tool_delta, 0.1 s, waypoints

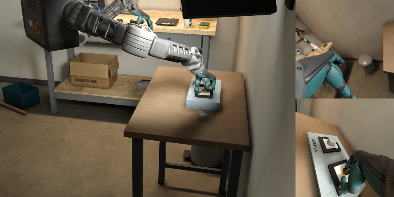R 271 686 1531, -1 100 -2, 90 2 43, 16, tips 17 25 107, 18 69 108, 6 44 73, -10 41 65. L -20 553 2159, 0 100 0, -82 0 -57, 96, tips 15 12 123, 21 -106 124, 4 -106 125, -13 -107 122. Base. Camera 740, 0 42 91, 100 -1 0

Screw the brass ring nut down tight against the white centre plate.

R500502499499500475501t500500500i500499500m500500501r500500500 L500500500 B500500500
